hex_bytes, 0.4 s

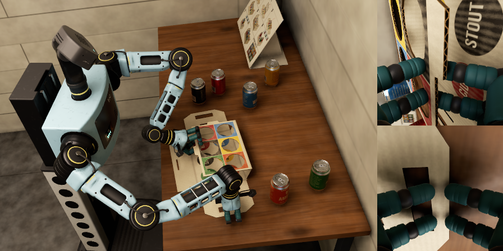R 27 1360 836, 0 100 0, 14 0 -99, 8, tips 19 -12 108, 19 12 108, -19 13 108, -19 -11 108. L -70 1305 1135, 84 52 14, -52 85 -9, 2, tips 19 -2 105, 19 -20 108, -19 -19 108, -19 -2 105. Base. Camera 1353, -7 72 69, 100 9 0

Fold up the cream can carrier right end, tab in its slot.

9527F6800801807801FFF800800800800800800800800800800800800800800800800800800FFF800800800800800800800800800800800800800800800
